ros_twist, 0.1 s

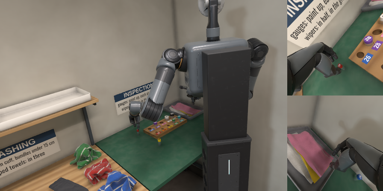R 512 6 113, 10 6 -99, 82 -56 5, 11, tips 17 27 124, 25 66 125, 6 43 74, -13 40 67. L 291 467 74, 0 0 -100, -95 -30 0, 31, tips 17 -23 124, 26 -71 124, 6 -71 125, -13 -40 66. Base. Camera -1007 341 770, 94 4 -34, -1 -99 -13

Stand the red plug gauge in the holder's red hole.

right_twist: {linear: {x: 0.000, y: 0.000, z: 0.000}, angular: {x: 0.00, y: 0.00, z: 0.00}}
right_gripper: {position: 0.012}
right_thumb: {thumb_x: 0.000, thumb_y: 0.000, thumb_z: 0.000}
right_index: {index_x: 0.000, index_y: 0.000, index_z: 0.000}
right_middle: {middle_x: 0.000, middle_y: 0.000, middle_z: 0.000}
right_ring: {ring_x: 0.000, ring_y: 0.000, ring_z: 0.000}
left_twist: {linear: {x: 0.001, y: -0.006, z: -0.026}, angular: {x: 0.00, y: 0.00, z: 0.00}}
left_gripper: {position: 0.032}
left_thumb: {thumb_x: 0.000, thumb_y: 0.000, thumb_z: 0.000}
left_index: {index_x: 0.000, index_y: 0.000, index_z: 0.000}
left_middle: {middle_x: 0.000, middle_y: 0.000, middle_z: 0.000}
left_ring: {ring_x: 0.000, ring_y: 0.000, ring_z: 0.000}
cmd_vel: {linear: {x: 0.000, y: 0.000}, angular: {z: 0.00}}
